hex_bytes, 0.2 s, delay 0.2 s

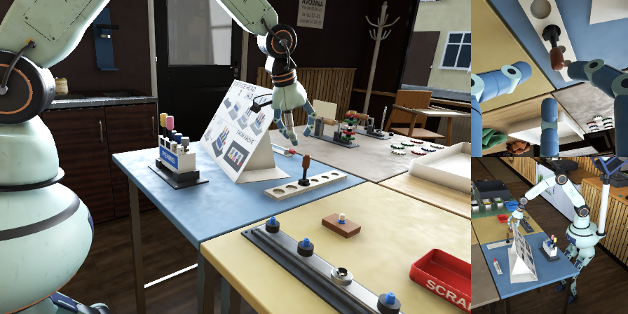R 172 209 797, 32 93 18, 26 -27 93, 40, tips 0 -28 147, 24 14 147, -24 14 147. Base. Camera 378, 1 33 94, 100 -4 0

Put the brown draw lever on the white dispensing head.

7F185292C8047EE8E0B81800800800800800800800800800800800800
